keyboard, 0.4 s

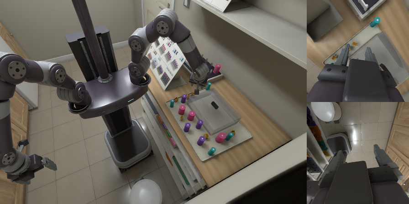R -481 697 159, 0 100 0, -86 0 -51, 94. L 276 692 676, 20 89 41, 91 -2 -42, 50. Base. Camera 840, 0 79 62, 100 0 0

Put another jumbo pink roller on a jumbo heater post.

L> a59 f13 s70 k1 q13 j1
